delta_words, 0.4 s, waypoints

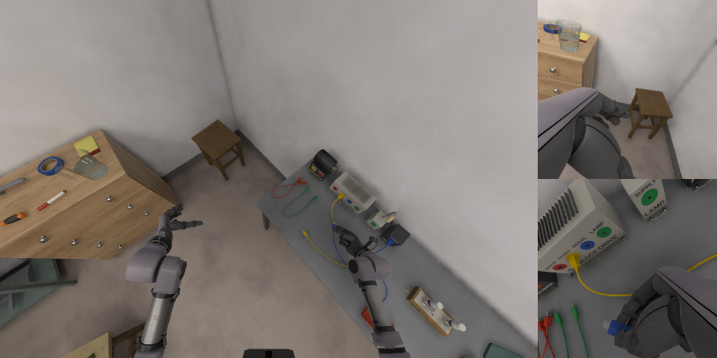R 311 850 141, -70 35 63, 59 78 22, 6, tips 14 35 125, 21 56 126, 5 57 126, -12 43 55, -28 40 51. L -299 666 160, 54 67 52, 80 -21 -56, 96, tips 15 12 123, 26 -105 124, 5 -106 125, -16 -106 122, -40 -102 103. Base. Head 0 65. Camera 938, 0 91 42, 100 0 0

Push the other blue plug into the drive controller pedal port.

R right 25 down 6 away 51 tipnear 2 cw 18 tipleft 22 close 6t504531486i499483493m500484492r500499501l500500501 L right 0t500500500m500500500 E500500
